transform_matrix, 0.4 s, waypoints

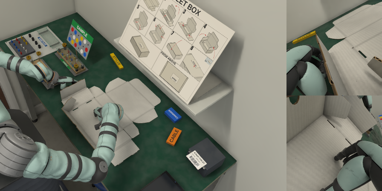R 449 -22 12, 0 2 -100, 8 100 2, 54, tips 11 -8 104, 12 82 106, 5 37 59. L 428 189 34, 7 -37 -93, -100 -4 -5, 28, tips 10 -12 90, 13 -67 91, 5 -36 62. Base. Camera 11 -763 1216, 45 47 -76, 77 -63 6
right matrix: -0.996 0.084 0.002 0.449 0.084 0.996 0.017 -0.022 0.000 0.017 -1.000 0.012; gripper: 0.054; thumb: 0.011 -0.008 0.104; index: 0.012 0.082 0.106; middle: 0.005 0.037 0.059
left matrix: 0.016 -0.998 0.065 0.428 -0.928 -0.039 -0.371 0.189 0.373 -0.054 -0.926 0.034; gripper: 0.028; thumb: 0.010 -0.012 0.090; index: 0.013 -0.067 0.091; middle: 0.005 -0.036 0.062
base: 0.000 0.000 0.000

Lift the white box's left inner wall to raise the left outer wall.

right matrix: -0.996 0.084 -0.004 0.448 0.084 0.996 0.000 -0.023 0.004 -0.001 -1.000 0.000; gripper: 0.039; thumb: 0.013 0.005 0.107; index: 0.013 0.074 0.108; middle: 0.005 0.037 0.055
left matrix: 0.017 -0.998 0.064 0.429 -0.928 -0.040 -0.371 0.142 0.372 -0.053 -0.927 0.067; gripper: 0.029; thumb: 0.016 -0.010 0.091; index: 0.013 -0.068 0.091
